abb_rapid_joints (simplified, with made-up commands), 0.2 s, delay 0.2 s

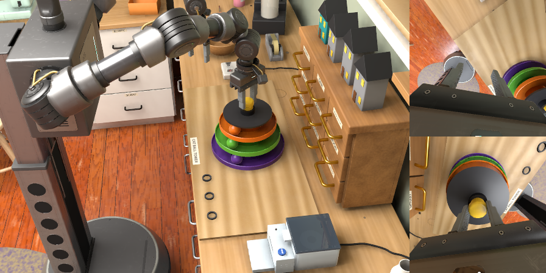R joints 115 -12 -132 63 -56 41 -142, 622 0 1056, 0 -1 -100, -76 -65 0, 38. L joints 124 38 -120 124 -69 16 -138, 464 272 1071, 0 1 -100, 76 -64 0, 64. Torso joints 781. Base. Camera 529 -1305 2020, -3 76 -65, 100 -1 -5
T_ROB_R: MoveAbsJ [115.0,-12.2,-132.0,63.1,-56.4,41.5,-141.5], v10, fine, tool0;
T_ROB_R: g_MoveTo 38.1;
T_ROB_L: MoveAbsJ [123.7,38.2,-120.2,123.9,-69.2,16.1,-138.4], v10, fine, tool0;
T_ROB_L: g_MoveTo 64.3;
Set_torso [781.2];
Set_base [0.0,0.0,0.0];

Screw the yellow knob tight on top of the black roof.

T_ROB_R: MoveAbsJ [109.7,-11.1,-120.3,56.4,-71.8,34.2,-97.5], v300, fine, tool0;
T_ROB_R: g_MoveTo 30.3;
T_ROB_L: MoveAbsJ [123.7,38.3,-120.2,124.0,-69.2,16.1,-138.3], v10, fine, tool0;
Set_base [-0.1,0.0,0.0];
